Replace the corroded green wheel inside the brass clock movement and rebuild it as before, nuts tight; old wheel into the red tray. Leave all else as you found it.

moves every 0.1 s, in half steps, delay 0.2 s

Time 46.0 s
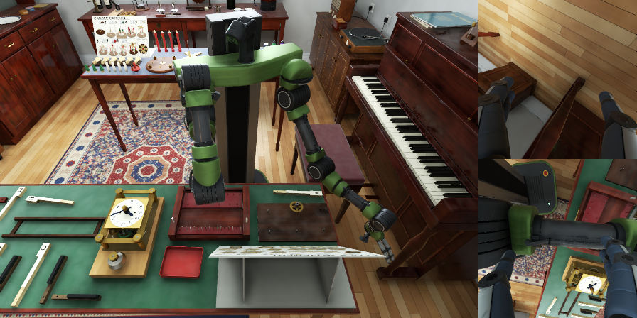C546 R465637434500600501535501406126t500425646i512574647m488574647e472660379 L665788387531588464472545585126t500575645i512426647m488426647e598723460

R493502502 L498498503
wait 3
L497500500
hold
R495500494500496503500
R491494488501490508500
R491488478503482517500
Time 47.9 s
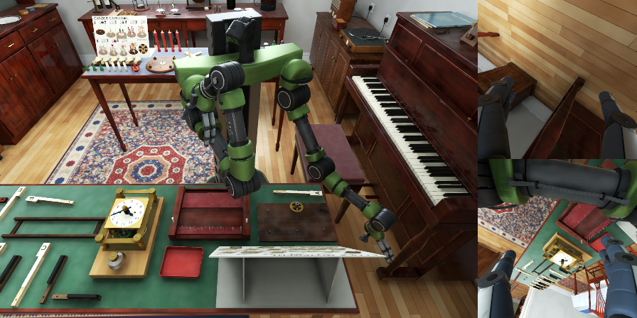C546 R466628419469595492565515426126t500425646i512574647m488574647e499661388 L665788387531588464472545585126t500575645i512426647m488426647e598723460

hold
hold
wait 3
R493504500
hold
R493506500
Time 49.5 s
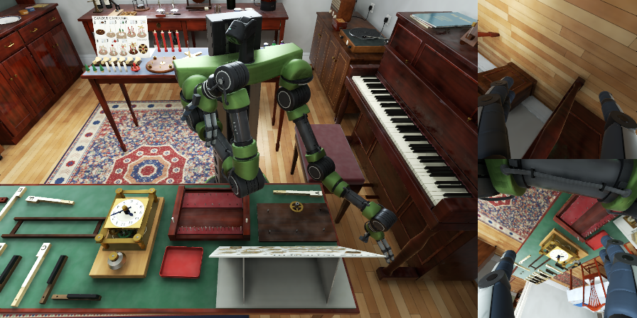C546 R466627418467594489568516428126t500425646i512574647m488574647e502662390 L665788387531588464472545585126t500575645i512426647m488426647e598723460

R496478499e545474526 L496474502e512464497
R496470499e545466526 L496466502e512456497
R496462499e545458526 L496458502e512448497
R496452499e545448526 L497448500e514442498
R496444499e545440526 L499440502e514438498
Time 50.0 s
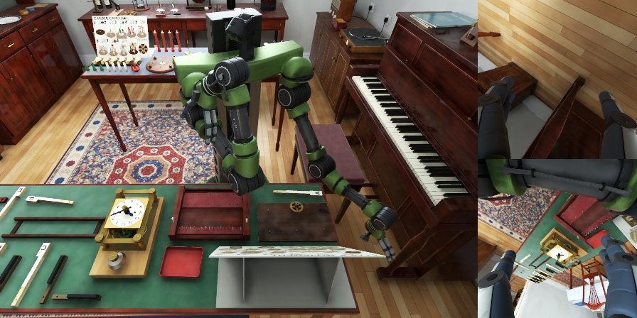C546 R466625417466594489568516428126t500425646i512574647m488574647e502658390 L665785387531588464472545585126t500575645i512426647m488426647e598720461

R496438499e545434526 L499436502e514438498
R496440499e545436526 L498436503e514438498
R496446499e547440527 L496442502e514436498
R496446499e547442527 L496442502e514434498
R496448499e547442527 L497444500e514432498
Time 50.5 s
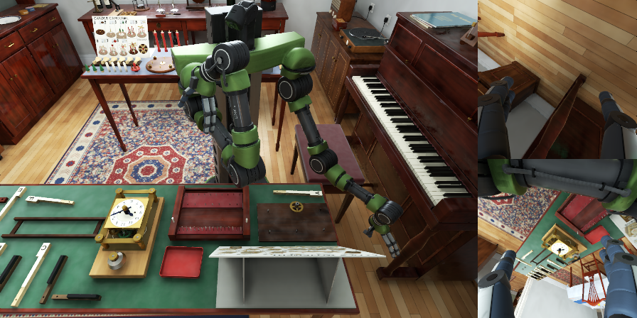C546 R466612417466594489568516428126t500425646i512574647m488574647e502647389 L665773387531588464472545585126t500575645i512426647m488426647e598710461

R496446499e547442527 L497442500e514434498
R496446499e547442527 L497442500e515434496
R496448499e547444527 L497444500e515434496
R496446499e549442528 L499444502e514434498
R496448499e549444528 L498444503e514434498
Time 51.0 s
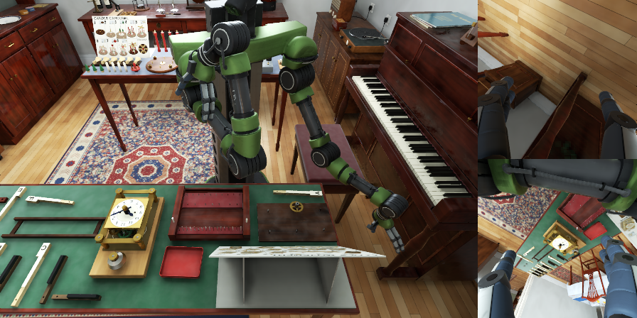C546 R466601417466594489568516428126t500425646i512574647m488574647e502636389 L665762387531588464472545585126t500575645i512426647m488426647e597699461

R496446499e549442528 L498442503e514434498
R496448499e549444528 L496442502e514434498
R494448498e549444528 L497444500e515434496
R494450498e549446528 L497446500e515434496
R494450498e550446530 L497446500e515434496
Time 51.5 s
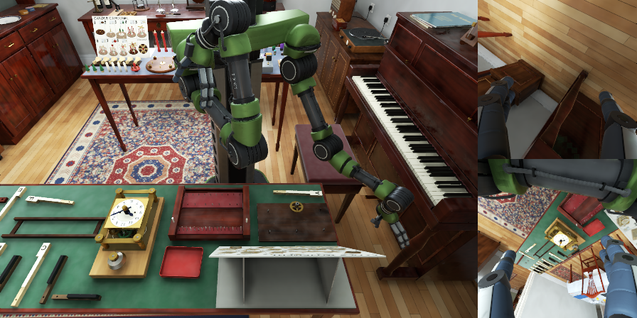C546 R466590418466594489568516428126t500425646i512574647m488574647e502624389 L665750388531588464472545585126t500575645i512426647m488426647e597688461

R496450499e550444530 L496446502e515434496
R494448501e552444531 L496446502e517434497
R494448501e552444531 L498446503e517434497
R496448499e552444531 L498444503e517434497
R496446499e552442531 L498442503e517434497
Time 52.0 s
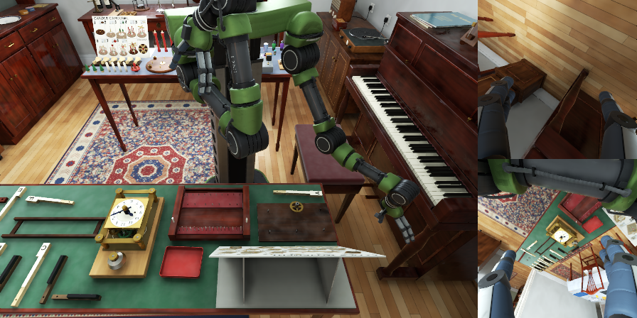C546 R466579417466594489568516428126t500425646i512574647m488574647e502614389 L665740387531588464472545585126t500575645i512426647m488426647e597677461

R496446499e552442531 L497442500e517432497
R494448498e552444531 L497444500e518432496
R494450498e552446531 L497446500e518432496
R494448498e552444531 L496444502e517434497
R496448499e553444532 L496444502e517434497
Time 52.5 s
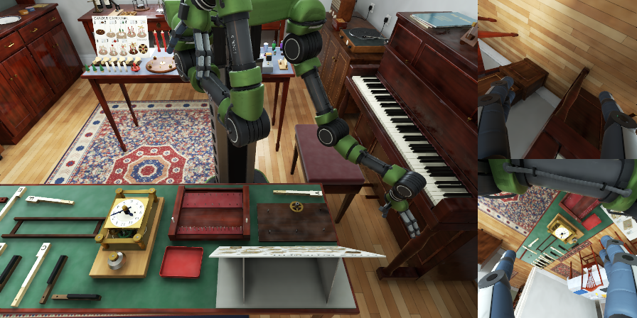C546 R466569418466594489568516428126t500425646i512574647m488574647e502602389 L665730388531588464472545585126t500575645i512426647m488426647e597666461

R496446499e553444532 L496444502e517434497
R496446499e553444532 L496444502e518434496
R496450499e553446532 L496446502e518434496
R494450498e553448532 L496446502e518434496
R494452498e553448532 L496446502e518432496
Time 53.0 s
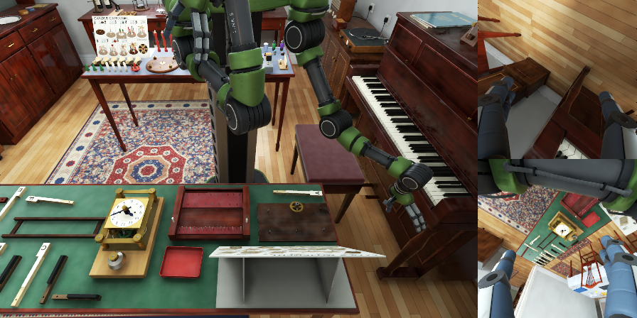C546 R466557418466594489568516428126t500425646i512574647m488574647e501591389 L665718387531588464472545585126t500575645i512426647m488426647e597655461

R494446498e553442532 L496442502e518432496
R494446498e556442531 L496442502e518430496
R496444499e556442531 L496442502e518430496
R496448499e556444531 L498444503e520430497
R496446499e558444533 L499442502e520430497
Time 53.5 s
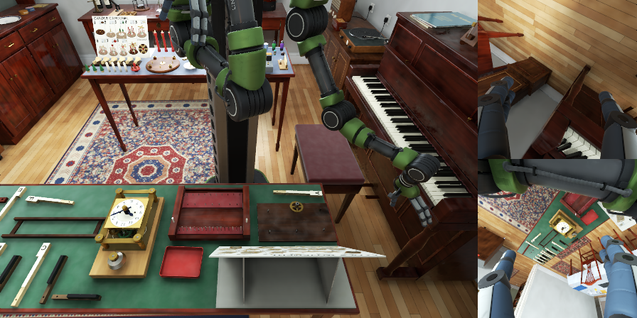C546 R466546417466594489568516428126t500425646i512574647m488574647e501581389 L665707387531588464472545585126t500575645i512426647m488426647e597644461

R494448498e556444531 L497444500e521432495
R494452498e556448531 L497448500e521432495
R494460498e557456534 L496456502e521432495
R494468498e557464534 L496464502e521436495
R494476498 L496472502e521450495
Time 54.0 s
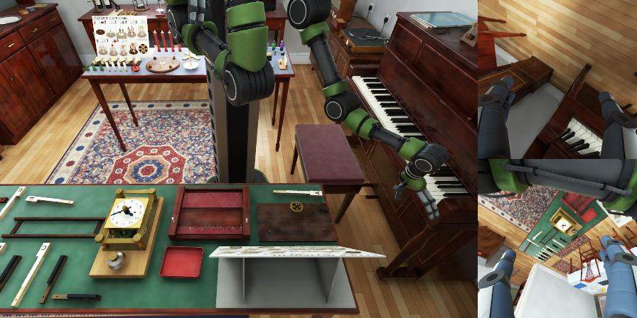C546 R466535418466594489568516428126t500425646i512574647m488574647e501569389 L665696387531588464472545585126t500575645i512426647m488426647e597633461

R494486498 L496482502e521464495
hold
hold
R496500499
hold
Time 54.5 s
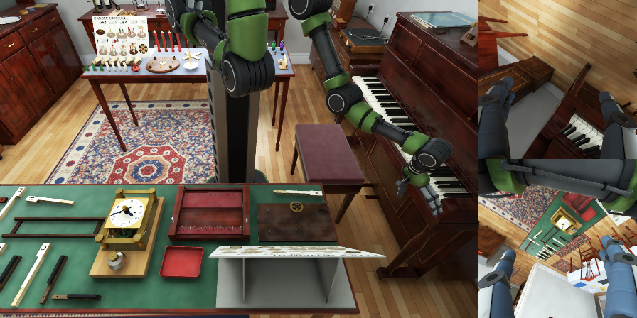C546 R466530418466594489567516428126t500425646i512574647m488574647e501565389 L665691387531588464472545585126t500575645i512426647m488426647e597626461

hold
R496498499 L496494502
R494490498e560488534 L496486502e521474495
R494476498e558474533 L496472502e521460495
R494460498e558458533 L496456502e521444495
R494446498e558442533 L496440502e521436495
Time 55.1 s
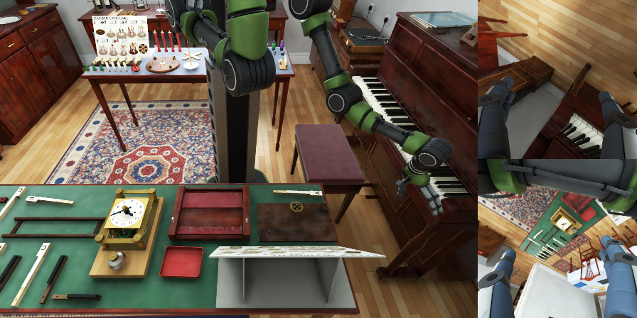C546 R466529418466594489568516428126t500425646i512574647m488574647e501564389 L665690388531588464472545585126t500575645i512426647m488426647e597626461

R493438500e560434534 L496434502e521432495
R494440498e560436534 L496436502e521430495
R494442498e560438534 L496438502e521430495
R494444498e560440534 L496440502e521430495
R494446498e561442535 L496442502e521430495
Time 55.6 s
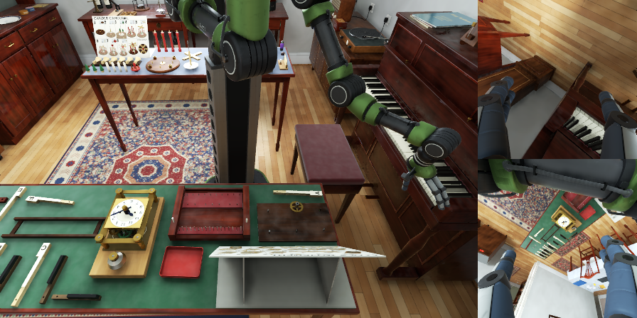C546 R466519418466594489568516428126t500425646i512574647m488574647e501553388 L665679387531588464472545585126t500575645i512426647m488426647e597617461

R494446498e561444535 L496442502e521430495
R494448498e561446535 L496444502e521430495
R494448498e561446535 L496444502e521430495
R494450498e563446536 L496446502e521430495
R494450498e563446536 L496446502e521430495
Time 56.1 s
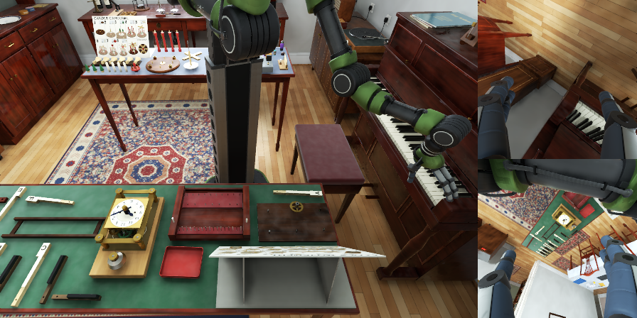C546 R466507418466594489567516428126t500425646i512574647m488574647e500542388 L665668387531588464472545585126t500575645i512426647m488426647e597606461

R494452498e563448536 L496448502e521430495
R494458498e563456536 L496454502e524428495
R494472498 L496468502e524440495
hold
hold
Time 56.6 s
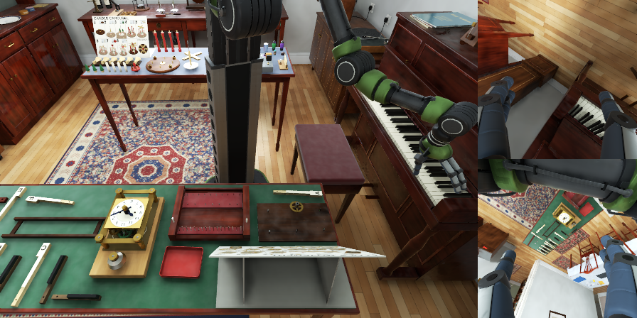C546 R466497418466594489568516428126t500425646i512574647m488574647e500531388 L665657387531588464472545585126t500575645i512426647m488426647e597595461

hold
hold
hold
hold
R498518489501492506500t500504500i500496500m500496500 L475500504500496503500t500496500i500504500m500504500
R502536474501484513500t500512500i500488500m500488500 L451500506501492506500t500488500i500512500m500512500
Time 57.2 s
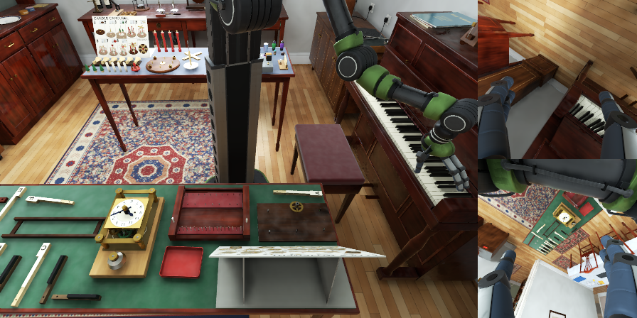C546 R466495417466594489567516428126t500425646i512574647m488574647e500529388 L665656387531588464472545585126t500575645i512426647m488426647e597591461

R508562459502472521500 L421504509502486511500t500488500i500512500m500512500
R512578447501466526500t500511499i500489499m500489499 L400506511502482514500t500489500i500511500m500511500
R515588439501460528500t500511499i500489499m500489499 L385506512498480513500t500489500i500511500m500511500
R516594437501458528500t500511500i500489500m500489500 L378506514492480511500t500489500i500511500m500511500
R515596439501456528500t500512500i500488500m500488500 L375508515487480508500t500489500i500511500m500511500
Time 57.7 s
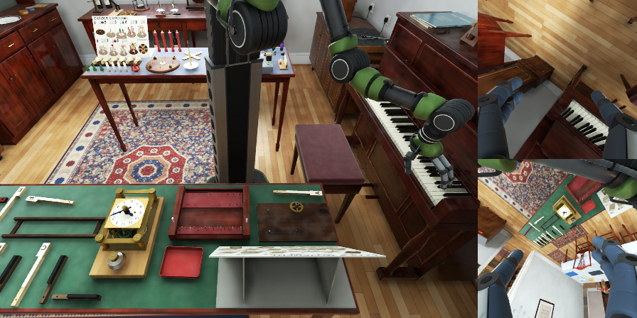C546 R468504411458589484575525439104t500439646i512560647m488560647e505542393 L654656388529590466463543583104t500562646i512440647m488440647e592595463

R515600442500456527500t500513500i500487500m500487500 L377508516484480508500t500489500i500511500m500511500
R515602442500456527500t500512500i500488500m500488500 L377508516485480511500t500489500i500511500m500511500
R517604443500456527500t500512500i500488500m500488500 L376506513488480513500t500489500i500511500m500511500
R519604444501456526500t500512500i500488500m500488500 L376508513490480517500t500489500i500512500m500512500
R517606446501454526500t500512500i500488500m500488500 L379508513493480520500t500489500i500512500m500512500
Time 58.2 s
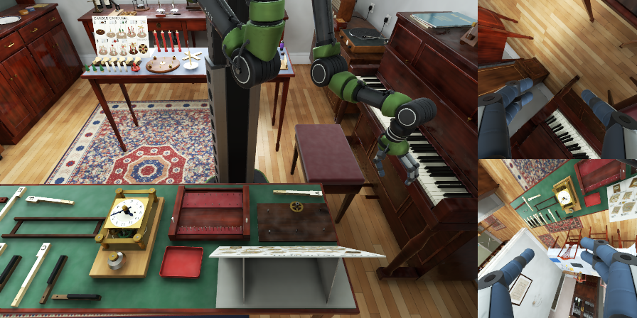C546 R472523399447580470583541463068t500457645i512542646m488542646e507570409 L630658391528588462449547572071t500545646i512456647m488456647e580604473

R515608449499454524500t500512500i500488500m500488500 L379508513497480520500t500488500i500512500m500512500
R514610453499454524500t500512500i500488500m500488500 L379506513499480522500t500488500i500512500m500512500
R512612457501454523500i500492500m500492500 L377506512502480524500t500487500i500513500m500513500
R511612461501454523500t500512497i500491498m500491498 L379506513504480525500t500494499i500504499m500504499
R509614464501452523500t500503500i500497500m500497500 L379508513507480525500t500480492i500515495m500515495
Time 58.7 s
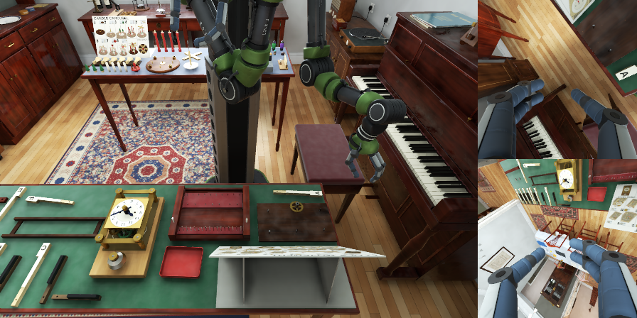C546 R477544388445569454582557488034t500474646i512525647m488525647e496594429 L606659393522590463434542562038t500528646i512473647m488473647e571609481

R508612466499452522500t500509497i500493498m500493498 L380508511509480524500t500497499i500503499m500503499
R507612470499452522500t500521490i500483494m500483494 L380508511514480525500t500484494i500513496m500513496
R505610474499452522500t500503500i500497500m500497500 L380508511517480525500t500505503i500498502m500498502
R504610478501452523500t500510497i500491498m500491498 L381508510522478524500t500494498i500505499m500505499
R501610481502452521500t500486506i500509504m500509504 L386508510527478520500t500508504i500495503m500495503
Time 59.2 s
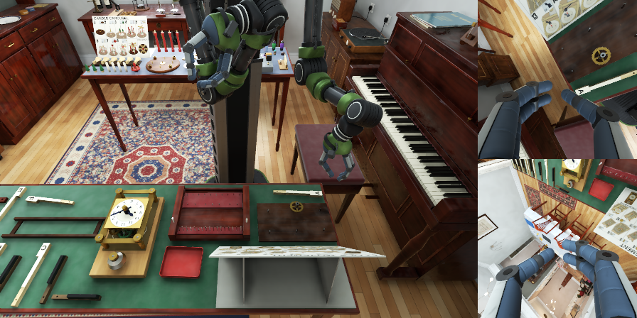C546 R479565381452561437571569513003t500492640i512512643m488512643e476610452 L582660395511595471420526554009t500512642i512486644m488486644e566610484

R501610486500452520500 L395506507531480515500
R501610488501452518500 L405506507533482512500
R503610492501450518500 L422504505530486510500
R502612497501450518500i500501500m500501500 L438506504527488507500
R500612500501450518500 L460504503
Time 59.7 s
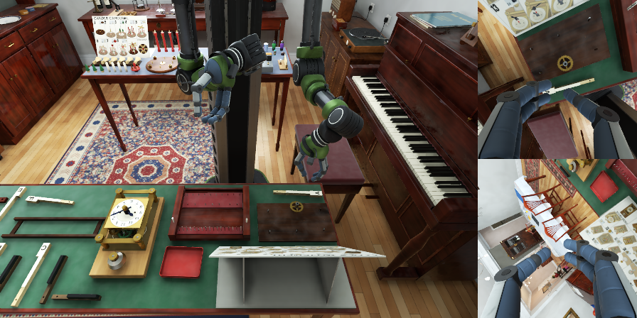C546 R481587377467555423552578534020t500481645i512518647m488518647e453614475 L561662397503599490411507544019t500518645i512482647m488482647e563609480

R500612503501450518500 L479502502
R502608504503452517500
R505606506504452518500
R507594508504458515500
R505578506505464514500
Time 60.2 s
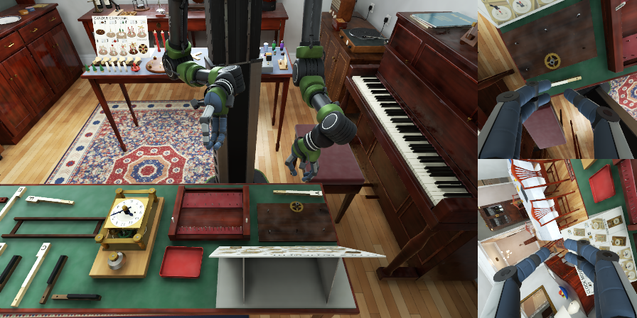C546 R483608377487553416528583548022t500480645i512519646m488519646e437609495 L554662397500600500409500541019t500519645i512482647m488482647e562607475

R503550502503476510500
hold
L497502500
hold
hold
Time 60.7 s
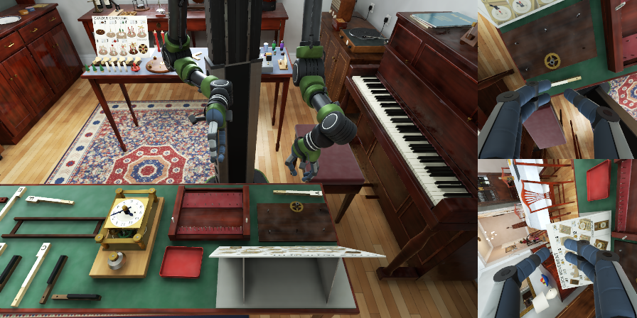C546 R485620378499554416511583554022t500480645i512519646m488519646e434605504 L554662397500600500409500541019t500519645i512482647m488482647e562607475

R493502500
hold
hold
L494504501
hold
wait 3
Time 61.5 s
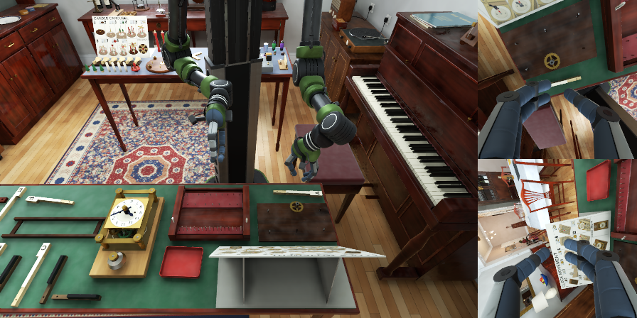C546 R485620378499554416511583554022t500480645i512519646m488519646e434605505 L554662397500600500409500541019t500519645i512482647m488482647e562607475

R497502498
R502500494497496500500
R512496487494492501500
R525492479492484501500
R542488474489476505500
R557486470488468506500
R570488465486462509500
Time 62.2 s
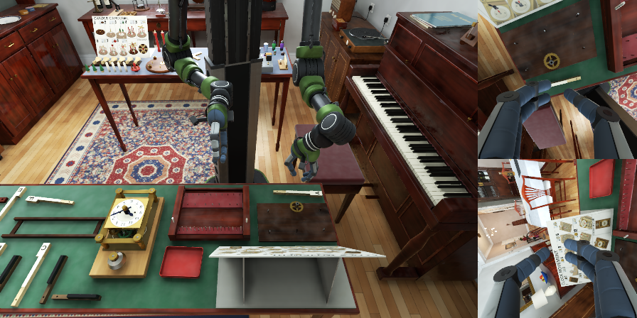C546 R487620377502553415509585553022t500480645i512519646m488519646e435606504 L554662398500600500409500541019t500519645i512482647m488482647e562607475

R580496465489456512500
R590508469491450516500
R591526475499444522500
R589548481505442526500
R579568486513440529500
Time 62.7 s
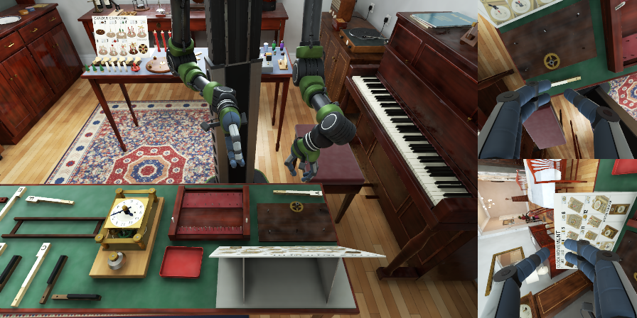C546 R503617371521547414490588546022t500480645i512519646m488519646e440609499 L554662397500600500409500541019t500519645i512482647m488482647e562607475

R571582495521440533500
R555596503527442537500
R530616510536450542500
R503624512544458545500
R480620517548466546500
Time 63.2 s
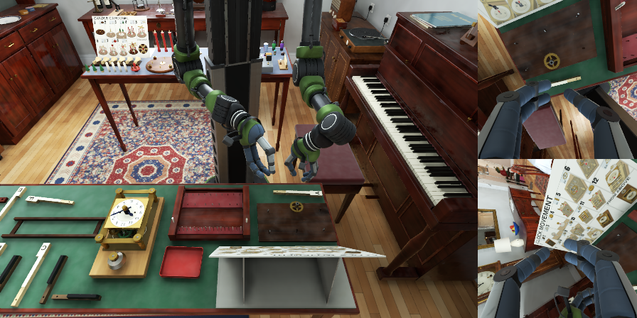C546 R522627369541560431454579541022t500480645i512519646m488519646e447612490 L554662397500600500409500541019t500519645i512482647m488482647e562607475

R460614520552472548500
R444604526553480546500
R431590526553488546500
R425576527551494542500
R424560526546498539500
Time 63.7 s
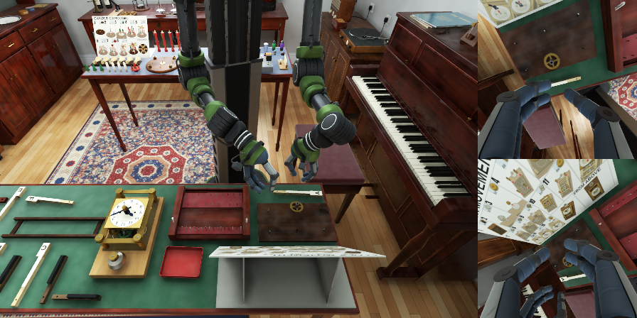C546 R520651373531588464424545546022t500480645i512519646m488519646e453614480 L554662397500600500409500541019t500519645i512482647m488482647e562607475

R429546525540502534500
R437534521531504528500
R453522517525504521500
R467514511517502515500
hold
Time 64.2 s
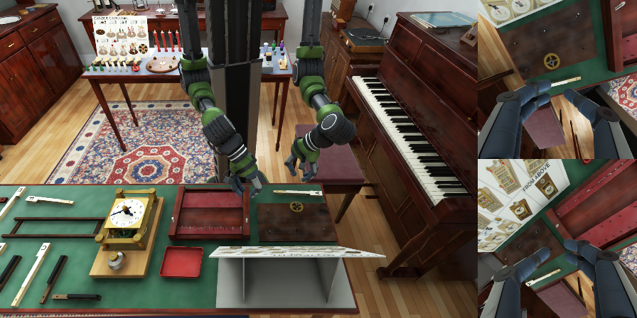C546 R506663379506600493416509553022t500480645i512519646m488519646e456614473 L554662397500600500409500541019t500519645i512482647m488482647e562607475

hold
hold
hold
hold
B500495498
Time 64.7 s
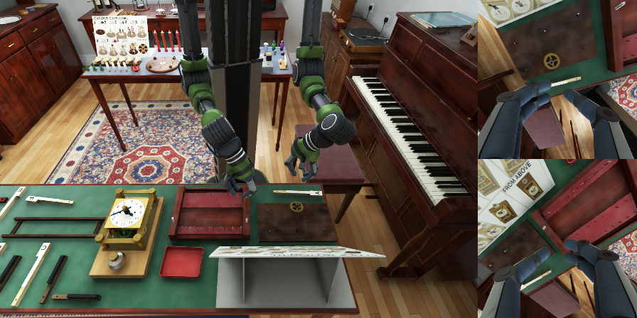C546 R502664380500600500416500554022t500480645i512519646m488519646e457614471 L554662397500600500409500541019t500519645i512482647m488482647e562607475

B499487494
B499477489
L490500497 B498468484
B497459480
B496452476
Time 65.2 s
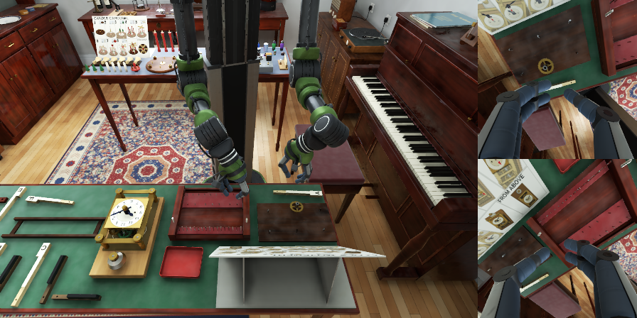C546 R496664379499600500417499556022t500480645i512519646m488519646e452614470 L548662395500600500409500542019t500519645i512482647m488482647e556607473

B496445474
B496437474
B496434471
B495435466
B493432463
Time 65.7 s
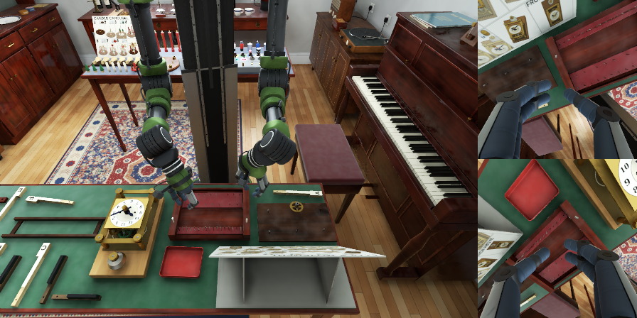C546 R453665370500600501423499564022t500480645i512519646m488519646e422614470 L507663381500600500414500551019t500519645i512482647m488482647e528608463

B493432464
B495435466
B496439468
B497442471
L501498508500500500500 B496447473
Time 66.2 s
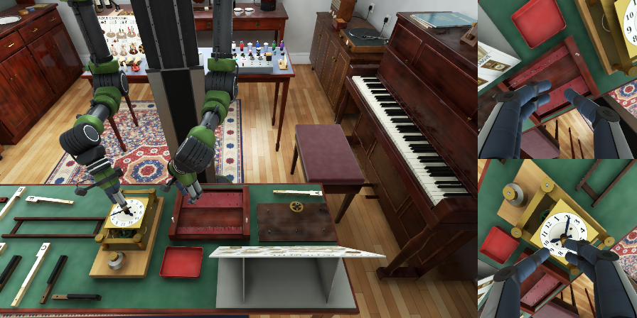C546 R400665370500600500432500573022t500480645i512519646m488519646e383614469 L455662375500600500421500562019t500519645i512482647m488482647e487608450

B496452476
B497459479
B498467484
B499476488
B499486493
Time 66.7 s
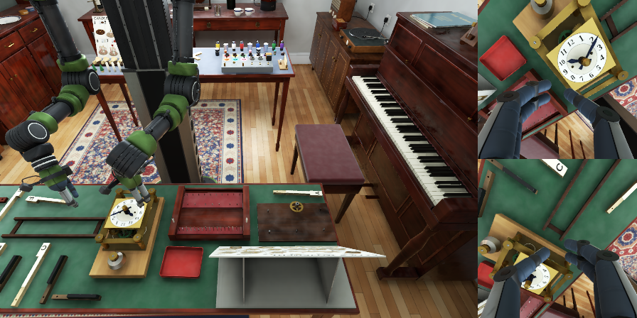C546 R363664374500600500438500579022t500480645i512519646m488519646e353614474 L418662373501600500427501569019t500519645i512482647m488482647e455608445

B500495497
hold
hold
hold
hold
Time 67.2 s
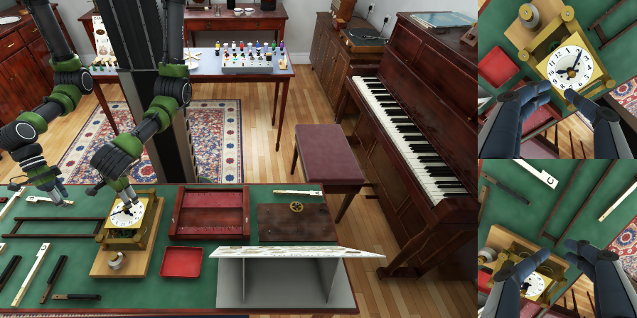C546 R357665374500600500440500580022t500480645i512519646m488519646e346614475 L412662372500600500429500570019t500519645i512482647m488482647e447608443

hold
hold
hold
hold
L500502503
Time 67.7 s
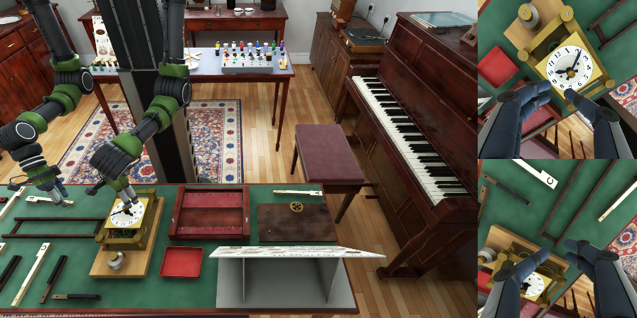C546 R356665374500600500440500580022t500480645i512519646m488519646e346614475 L411662372500600500429500570019t500519645i512482647m488482647e447608443

L494506505498506499500
L482512507498512499500
L469518512497522498500
L459524515494528498500
L461524516494528498500
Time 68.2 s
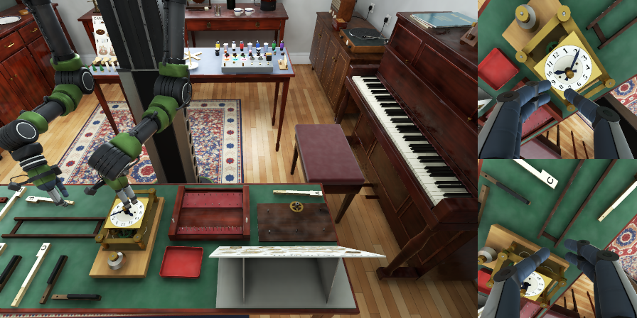C546 R356665374500600500440500580022t500480645i512519646m488519646e346614475 L410663373501600500431501573019t500519645i512482647m488482647e446608443

L469520512495522496500
L480514510497516498500
hold
hold
L499502502
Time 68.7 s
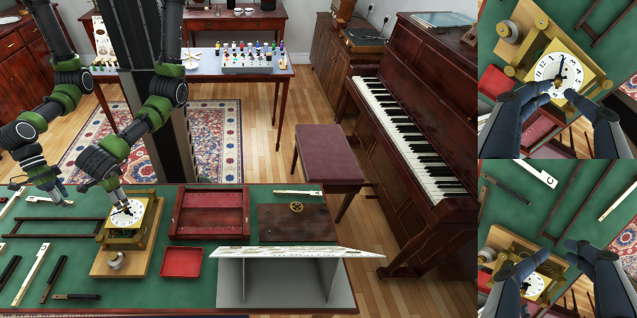C546 R356665374500600500440500580022t500480645i512519646m488519646e346614475 L403667375502600496444504582019t500519645i512482647m488482647e443607443

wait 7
L503502502
hold
hold
L502522504497508498500
L502540504495514496500
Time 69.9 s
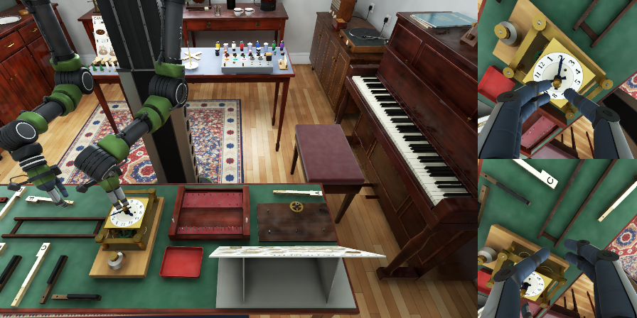C546 R356665374500600500440500580022t500480645i512519646m488519646e346614475 L403667375502600496444505583019t500519645i512482647m488482647e443607443

L502550504495514496500
L502544501
L502530501
L500518503
L500510503
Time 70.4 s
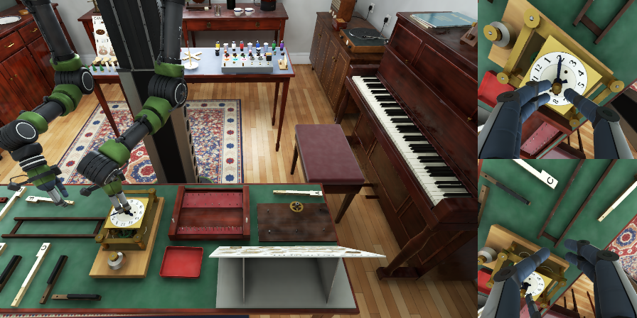C546 R356665374500600500440500580022t500480645i512519646m488519646e346614475 L403674375504600494450507586019t500519645i512482647m488482647e442607443

hold
hold
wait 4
L500504500t500495500i500505500m500505500
L498506499
Lt500495500i500506500m500506500
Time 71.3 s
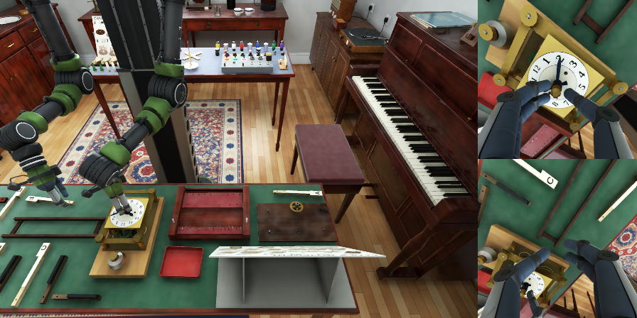C546 R356665374500600500440500580022t500480645i512519646m488519646e346614475 L403676375504600494450508586019t500519645i512482647m488482647e442607443

Lt500495500i500506500m500506500
L499502502t500495500i500506500m500506500
Lt500500499i500506500m500506500
Lt500495498i500504498m500504498
Lt500486493i500510495m500511494
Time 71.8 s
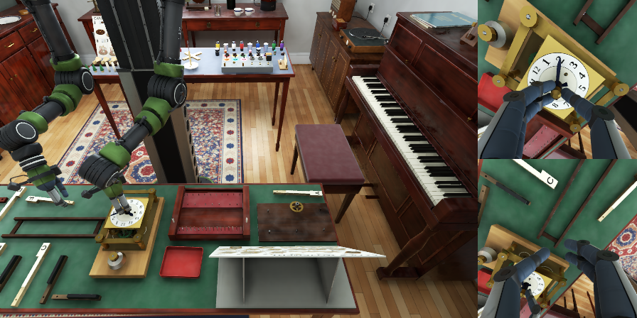C546 R356665374500600500440500580022t500480645i512519646m488519646e346614475 L403676375504600494450507586007t500513646i512489647m488489647e442607442

Lt500477488i500516491m500517491
Lt500475486i500518490m500519490
Lt500477487i500517491m500518491
L500498500
Lt500478488i500518491
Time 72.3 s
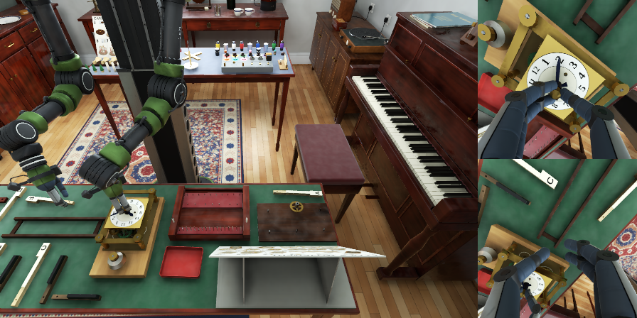C546 R356665374500600500440500580022t500480645i512519646m488519646e346614475 L403677375504600494450507586002t500511644i512491646m488491646e442607442

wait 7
L500496500
L500490500
L500486500
hold
hold
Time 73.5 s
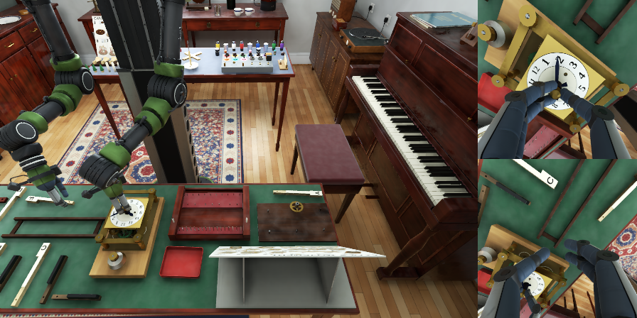C546 R356665374500600500440500580022t500480645i512519646m488519646e346614475 L403677375504600494450508586002t500511644i512491646m488492646e442607443

hold
Lt500480490i500521490m500515493
L500504503500500500500
L500502503t500482491i500519491m500511495
L500494503t500484493i500517492m500509496
